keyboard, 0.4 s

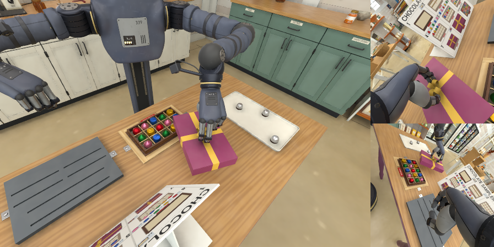R -371 335 364, 0 100 0, 98 0 -19, 0, tips 17 35 107, 18 58 108, 7 43 74, -10 40 66, -21 39 60. L 73 411 364, 0 100 0, -5 0 100, 40, tips 15 -19 124, 24 -74 125, 6 -75 125, -11 -42 56, -22 -42 51. Base. Camera 515, 3 72 69, 100 -4 0

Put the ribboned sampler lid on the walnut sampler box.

L> a29 w33 e16 x15
